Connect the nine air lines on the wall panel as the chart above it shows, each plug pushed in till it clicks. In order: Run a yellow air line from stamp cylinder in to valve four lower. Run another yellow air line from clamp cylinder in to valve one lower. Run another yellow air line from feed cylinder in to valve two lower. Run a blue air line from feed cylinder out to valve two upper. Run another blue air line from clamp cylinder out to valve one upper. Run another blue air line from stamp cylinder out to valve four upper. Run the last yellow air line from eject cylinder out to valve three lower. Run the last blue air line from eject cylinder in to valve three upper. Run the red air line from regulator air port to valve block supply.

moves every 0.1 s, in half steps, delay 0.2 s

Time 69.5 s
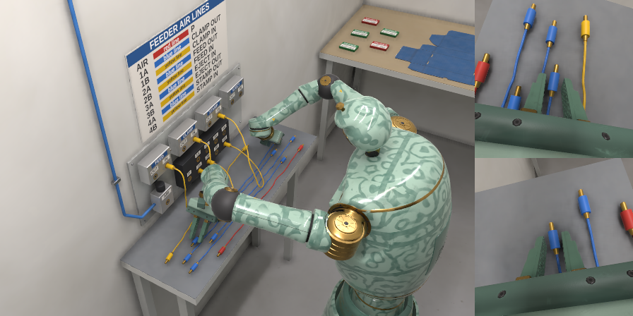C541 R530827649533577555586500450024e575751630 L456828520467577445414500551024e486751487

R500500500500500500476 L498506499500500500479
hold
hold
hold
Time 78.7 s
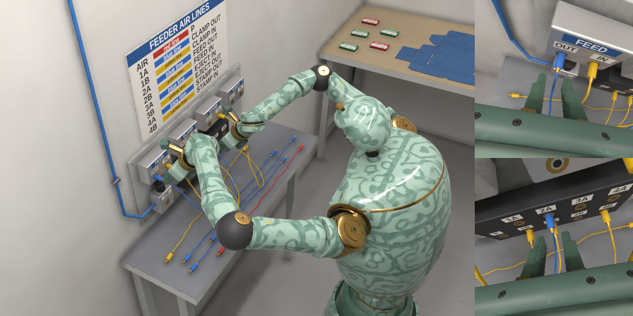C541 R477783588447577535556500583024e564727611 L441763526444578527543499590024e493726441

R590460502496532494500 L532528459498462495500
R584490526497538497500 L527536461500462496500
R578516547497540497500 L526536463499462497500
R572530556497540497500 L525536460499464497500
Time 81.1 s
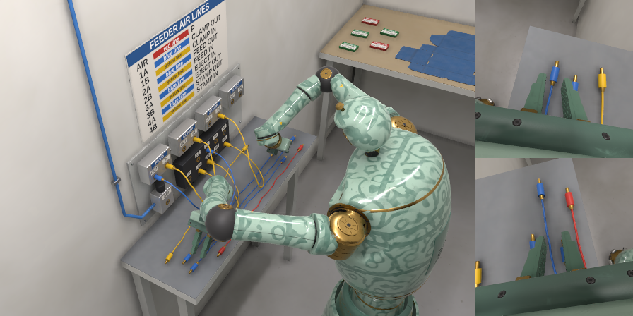C541 R533818626533576555586499449024e571741625 L457819498467576444414501551024e484743464

hold
hold
hold
R500498500
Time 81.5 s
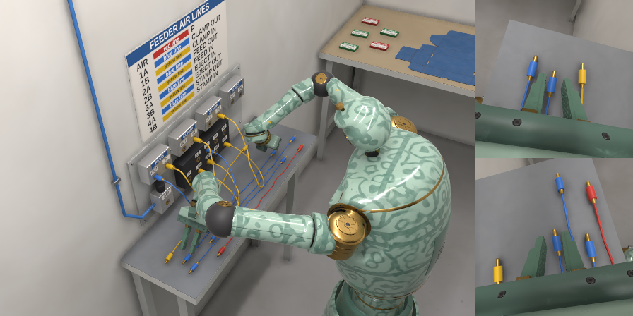C541 R526818630534577555585499448024e568743622 L450819502467577445414500551024e483745468

hold
R500498500
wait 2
R501514498 L501514498
R501530498e497526503 L501528498
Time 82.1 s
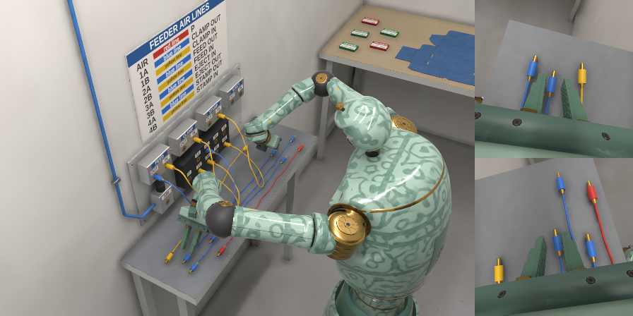C541 R526818630533577555586500448024e568742622 L450819502467577445414500551024e483745468

R503536499e495528502 L500534500
R502532501e497528503 L500530500
R503526499e497522501 L500524500
R503518499 L502520501
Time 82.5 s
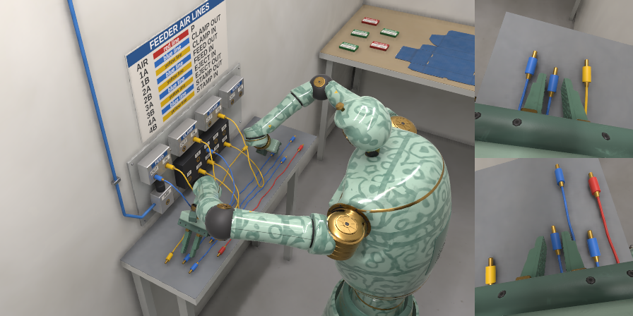C541 R526824630533577555586500448024e567746623 L450825502467577445414500551024e483748469

R501510498 L503510499
hold
hold
L500500500
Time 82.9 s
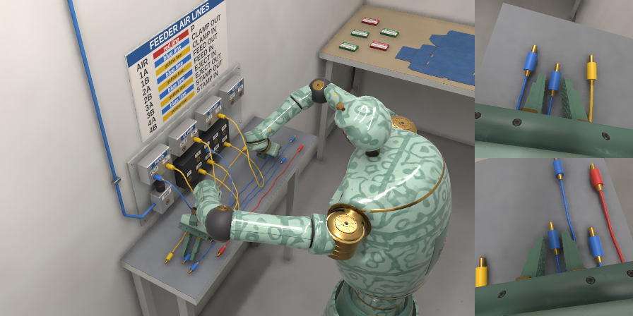C541 R526827630533577555586500448024e567750623 L450828502467577445414500551024e483751469

R502500501500500500476 L500500500500500500476
hold
hold
hold
hold
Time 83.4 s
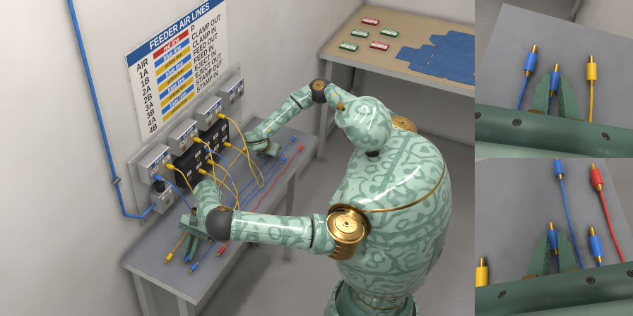C541 R526827630533577555586500448013e567750623 L450828502467577445414500551013e483751469

hold
R507478494500498500500 L508478497500502500500
R516458487500496500500 L519454490500504500500
R539444473500490500500 L543440479500510500500
R565448457500486500500 L566444465500514500500
R582464447500482500500 L582460453500518500500
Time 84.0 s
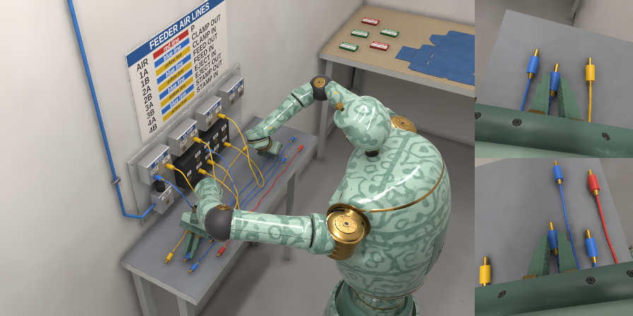C541 R527823629532577556587500450013e568746623 L452824501466577446415500553013e483748467

R588478443500480500500 L587476451498520499500
R580478446498478499500 L583478456499522497500
R565468453495474502500e535472514 L568468465502524496500
R528448468491470505500 L538448487503528493500
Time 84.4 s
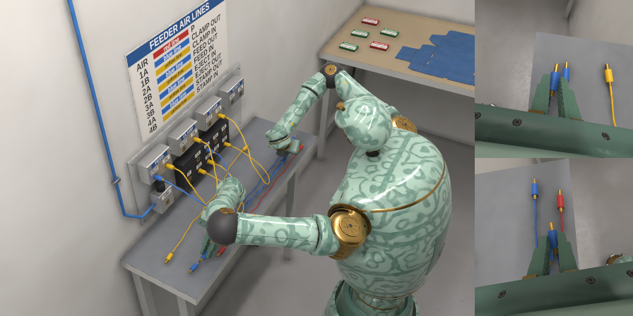C541 R543815619523577560593501462013e576737628 L468815493459577451423499564013e485739455

R491432485489468511500 L505432509505532489500
R472426495487468512500 L489424521507532488500
R469426496487466512500 L486424524507532488500
R467424495487466512500 L486424524506534490500
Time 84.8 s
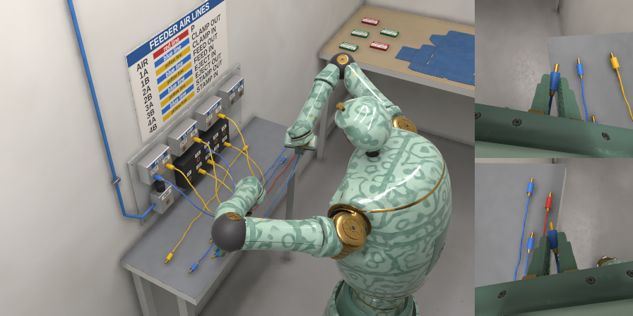C541 R549805612507581559598504483013e586729631 L476805490454580462438501578013e489731445

R467424495487466512500e560488516 L486424524506534490500
R464426492487466512500e556494516 L487426527506534490500
R460430488488466514500 L486428533506534492500
R451438478489468515500 L488436545504534495500
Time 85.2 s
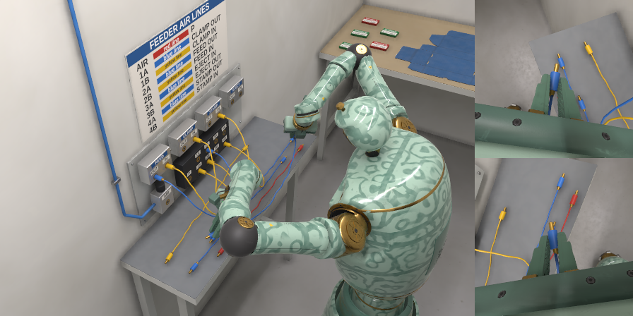C541 R542789611486586549599512507013e599723634 L473789495454586478459502591013e495725436

R438448466491468518500 L490444556505534498500
R425460452492466519500 L492452572503534503500
R414470441494468521500 L493460586503534508500
R408474434495468524500 L496466594503534510500
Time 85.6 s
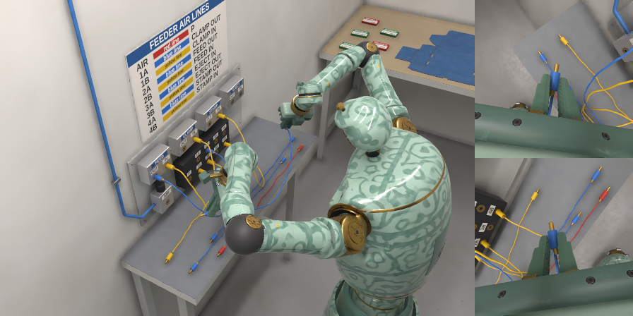C541 R532775606466587536592524530013e604722635 L470775504454588492483500599013e497721436

R405476431495468524500 L497468598502536512500
R404476428493468523500 L497468598502536512500
R404478428493468523500 L497470598504536512500
R404486433494468526500 L497474598504534512500
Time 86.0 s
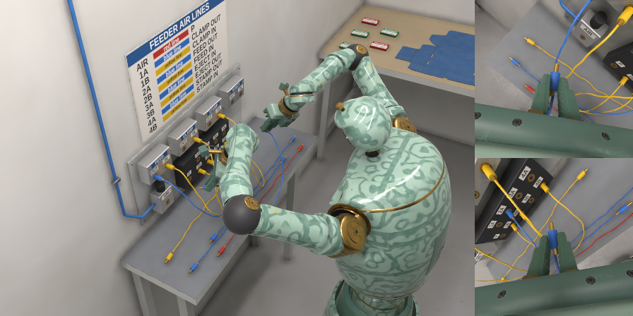C541 R513769593446581522578538549013e594723632 L469767524448585505509499600013e496717448

R404496439494470526500 L493476597504534510500
R406524460493474523500 L486488587503532510500
R410552483493478523500 L480500574503526510500
R422574505492486520500 L477514557505520509500
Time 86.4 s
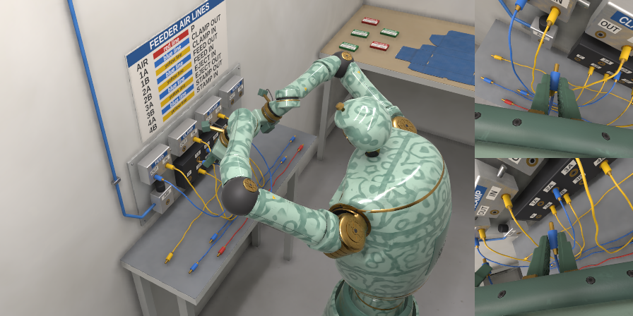C541 R492766579430571505558552563013e581729628 L468761545445581520534499594013e495715461

R435582517493490517500 L474520543504514506500
R445578512495494511500 L472524532502510505500
R453568504498498506500 L472524525503506503500
R462554497 L476522521
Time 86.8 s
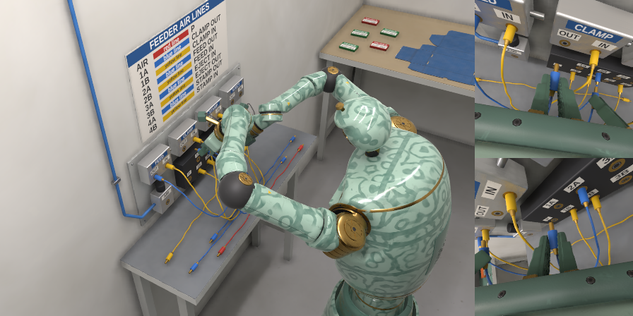C541 R475779578421561492542562566013e574745629 L463763558445578531549500587013e493719468

R471542490 L481518516
R485524494 L488510508
R497508497
hold
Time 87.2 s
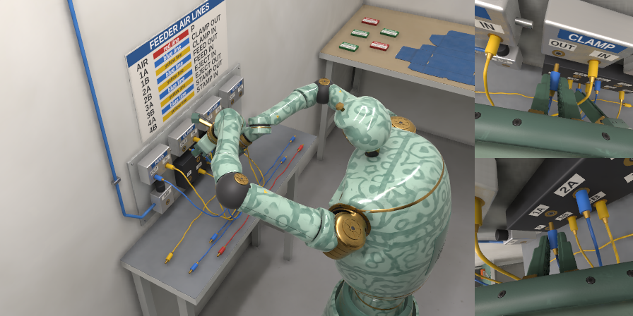C541 R466791578420559491540564566013e569753625 L458768563445577533551500586013e491723472

hold
hold
hold
hold
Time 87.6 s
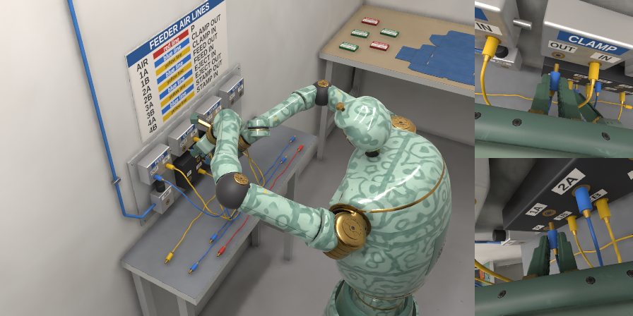C541 R466792578420559491540564566013e568754625 L457769563445577533551500586013e491724472

L503498499
hold
R500498500
R492500503501500503500 L495500502
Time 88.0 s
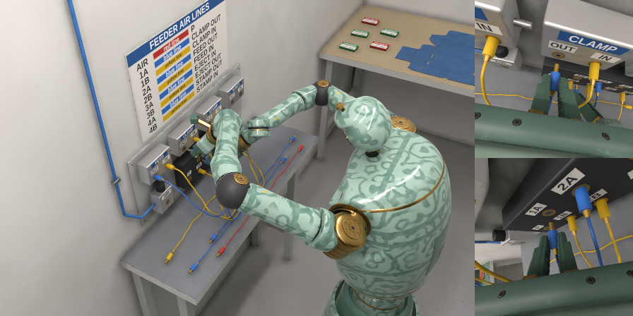C541 R466792578420559491540564566013e568754625 L457769563445577533551500586013e491724472

R484500508 L486500507498502499500
R481502510 L485500509
R484500508 L485498509
R488498508 L488498508502500501500
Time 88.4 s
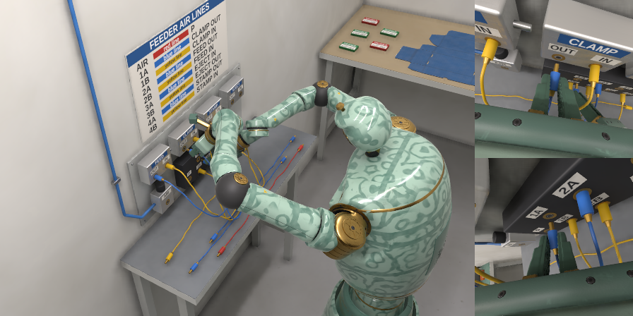C541 R464792579419558491539564566013e568755624 L456769564445577533552500586013e491724473

R487498510 L488500508
R488500508 L489500506
hold
R497500501
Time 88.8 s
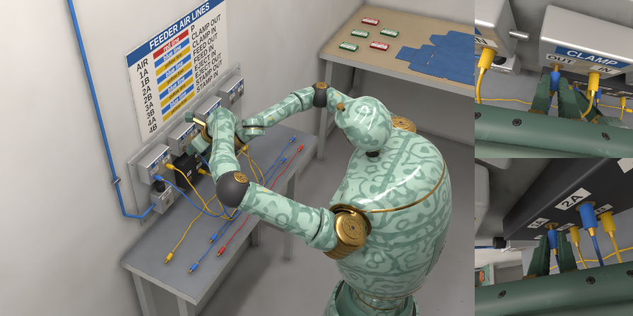C541 R461792581419558491539564566013e567755623 L453769566445577533552500586013e491725475

hold
R497500501501502503500
R491500505 L491500505501500503500
R484500508501502503500 L485500509
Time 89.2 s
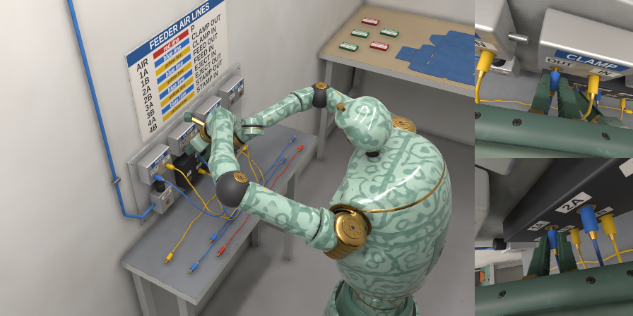C541 R460792581419558491539564566013e566755623 L452769566446577533552500585013e490725475

R478500511 L480500511502500505500
R478500512503504503500 L477500514504500506500
R480502511 L479500513
L483500510
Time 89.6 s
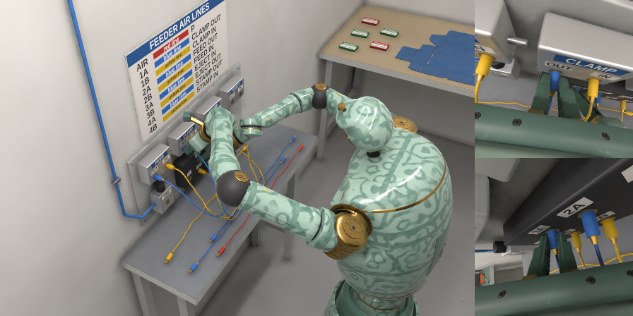C541 R459792582419558492540564566013e566756622 L451769567444576533552500586013e491726476

hold
hold
R489500506499500502500 L491500505502502501500
R497500503498498499511 L497498501501502498511
R499500502 L500498500498500499500
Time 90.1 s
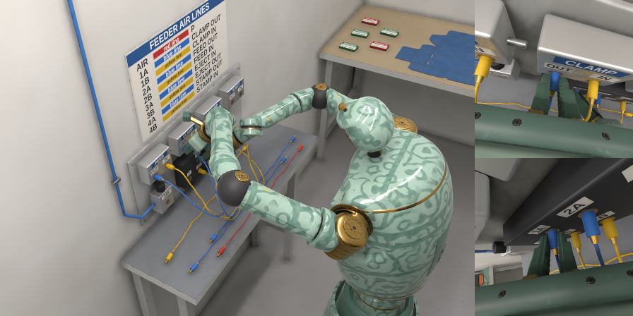C541 R459792582419558493540564566013e565756622 L451769567445576533551500586013e490726477

R501500498
hold
R505494498 L504496495502500501500
R521490496 L511492489
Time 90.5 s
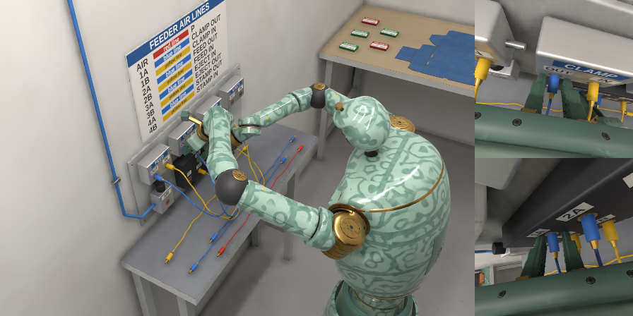C541 R458793582419559492540564566024e565755622 L450769568446577532552500586024e490725477

R541478489501500498500 L522484479
R559456477505504493500 L535476458499492497500
R566438466509510489500 L537474435498484495500
R568428461512512486500 L534478421496478494500e508478449
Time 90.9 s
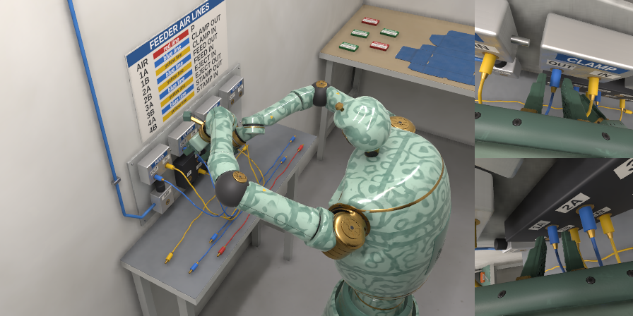C541 R463790581420559492540564566024e568753624 L453768565445577533552500586024e491724474

R568428461511514483500 L530486417496474494500e508482449
R574436472512518481500 L520498420496472494500e509484456
R579446487514522477500 L511508425498470495500
R578474510512526477500 L502520432498468495500
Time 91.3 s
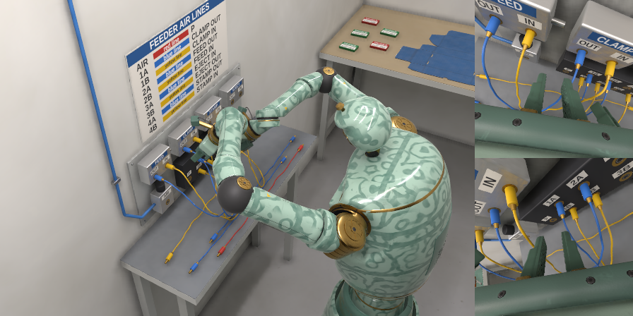C541 R477776573425566503551555566024e570737623 L460763550444579524539500592024e493719464

R571500531509530478500 L494528435499468497500
R568518550509532478500 L493532439499468497500
R567524553508532480500 L492530441499468497500
R569528554508532480500 L495530439499468497500
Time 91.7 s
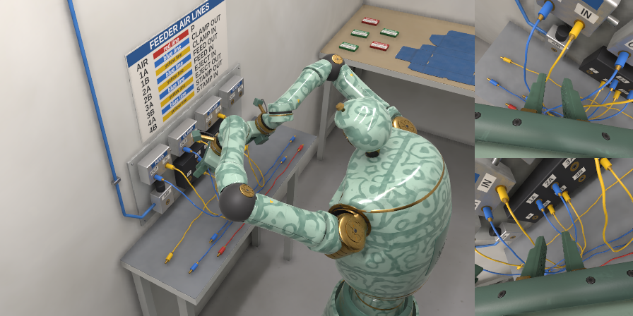C541 R493770575438576521570541559024e574723619 L460767535442581510517499599024e494718456

R568528556509532478500 L495532439499470497500
R568528556509532478500 L493532439499470497500
R569528554508532480500 L492530441498470499500
R569526554508532480500 L496532442498468499500
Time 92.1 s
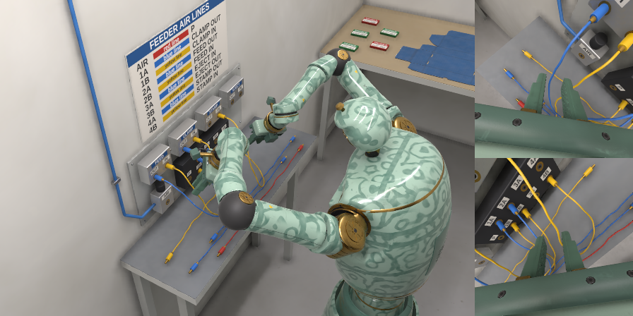C541 R507776587456582538586526543024e578719619 L459774522443582497494499600024e493720451

R569526554508532480500 L497534445500468500500
R566530549508534480500 L500540448500470500500
R562536543508534481500 L500544452498470499500
R559544535508536486500 L501550460497470501500
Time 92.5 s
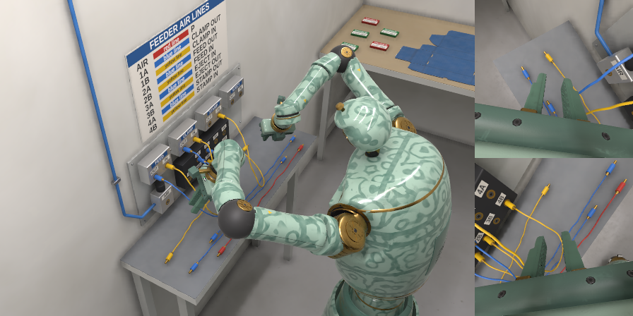C541 R521782598478584550597511523024e581717621 L457781509445582484471499596024e493723446

R553552528506536490500 L505554466497468503500
R547558522507536494500 L508558469497470503500
R543562516506536496500 L509560473497470503500
R541564510505538498500 L509562473497470503500
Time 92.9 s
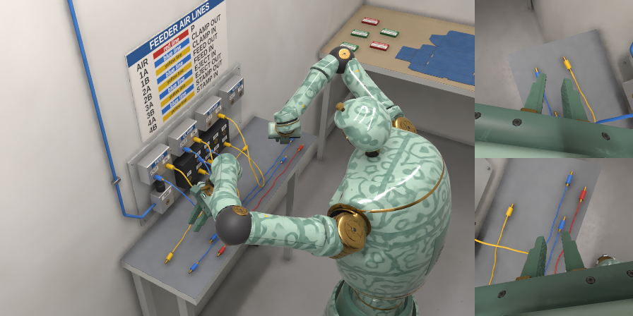C541 R533792606501582557600501497024e580720622 L458792500450581471450500587024e491727446

R539566510507538499500 L508562475497470503500
R537566511507536499500 L510562476496470505500
R529562514505534498500 L510560476496470505500
R493550527505530498500 L502556484497472503500
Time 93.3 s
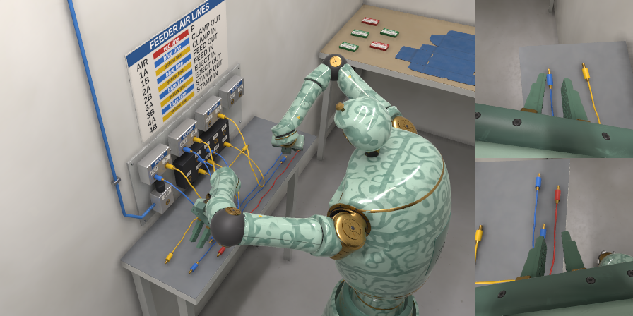C541 R542806609519579558595500470024e576728624 L459805495456579458432501573024e488733450

R457534541504524500500 L491548490497474503500
R447518539502514501500 L480532501497482501500
R456506528500506500500 L478512511500490500500
R477500514 L487500510
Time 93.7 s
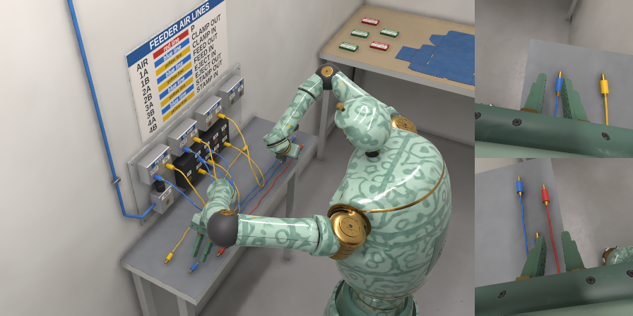C541 R541817615533577555586500449024e571738624 L459817491463577448418500557024e485740456

R491498505
hold
L500498500499500502500
hold
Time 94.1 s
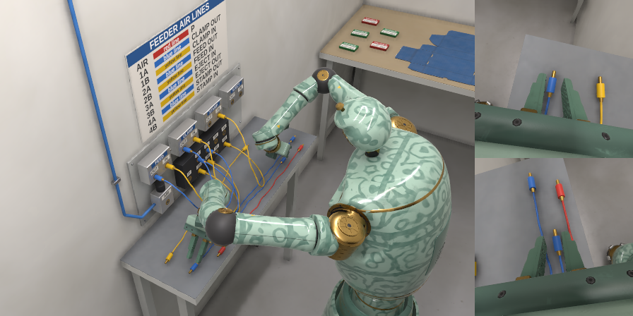C541 R535818619535577554584500446024e569739622 L456819492466577446415500553024e484742459

hold
R503514499e498516504 L503516499
R503530497e496528505 L503530499
R503536499 L502536501500502500500
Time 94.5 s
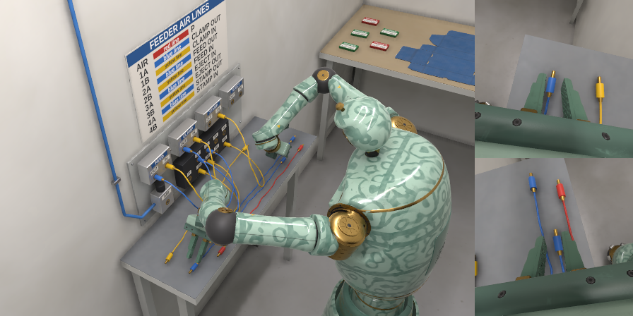C541 R534818619534577554584500446024e569739622 L456819493465576445415500553024e484742459

R501532498 L500530500
R501526498 L500524500e496524498
R501520498 L500520500e497520501
R500510500
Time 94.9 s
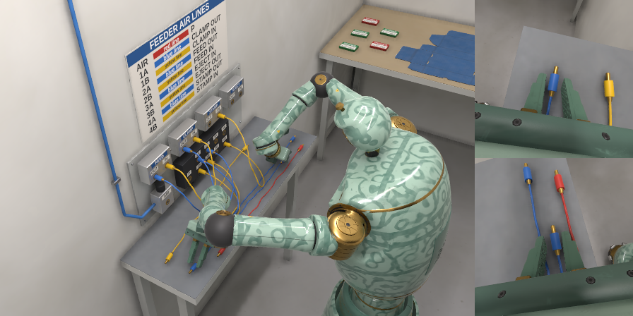C541 R535825619535577554584500446024e568745623 L456826493465576446416500554024e483746460

L503502499
hold
hold
R502500501500498500476 L501502498501500498476
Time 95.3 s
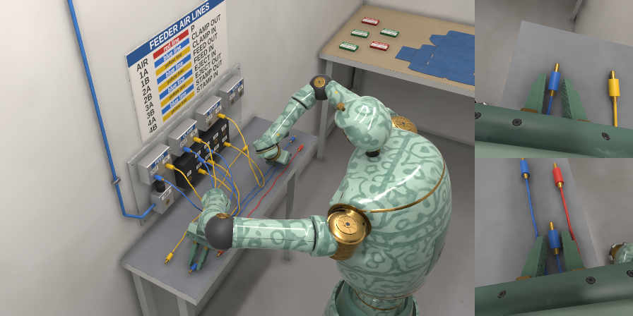C541 R535827619534577554584500446023e567746622 L456828493465576446416500554024e483749460

hold
hold
hold
L500500500
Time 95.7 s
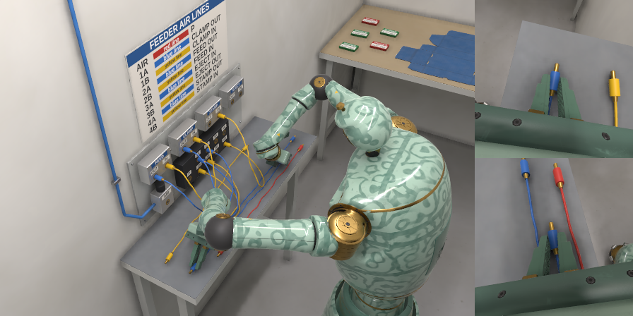C541 R535827619534576555585500447013e567746622 L456828493465577446416500554013e483749460

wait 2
R506480496 L508480497
R515458489500496500500 L518456492500504500500
R535444473500488500500 L541440480500512500500
R555446462500480500500 L563440467500518500500
R562456459500474500500 L577452460500526500500
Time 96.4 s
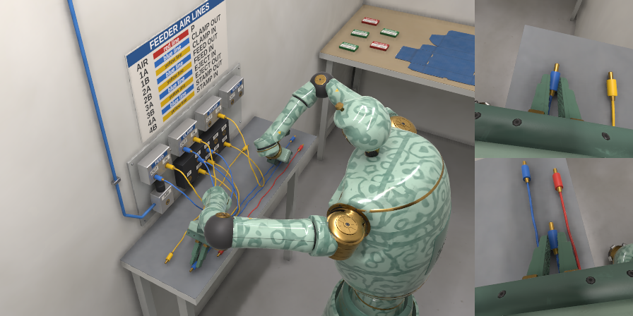C541 R536823618533577555586500448013e568743623 L458824492465577447417500555013e483745458

R557462461497470501500 L575462464501530498500
R531452478494468504500 L549454490502532494500
R502438496489466506500e556456521 L522438515504532491500
R485430509486466507500 L504426532505532489500
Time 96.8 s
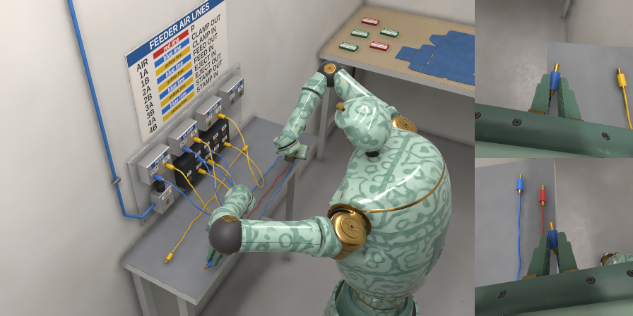C541 R548814610521577560594501465013e575733625 L472814485455577455428499570013e487736446

R480426511488466508500 L497424538506532490500
R478424511487466510500 L495424539507532488500
R477424510487466510500 L493424538507534488500
R477426510487466510500 L494424541507534488500
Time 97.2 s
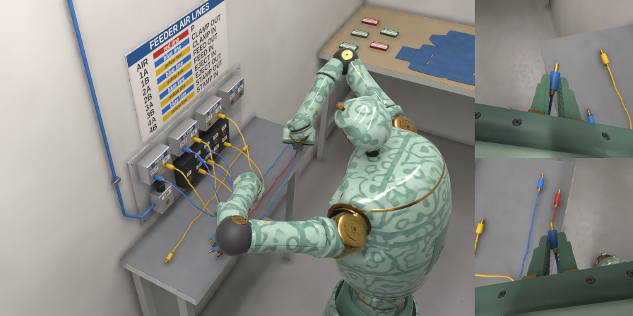C541 R546799611502583556599504490013e588724629 L474799490452582469447501585013e492728440

R477428510487466510500 L496424546506532490500
R473432508489466511500 L502430559505532493500
R467440506491466511500 L506438574504532495500
R462456502493470512500 L512452591504530500500
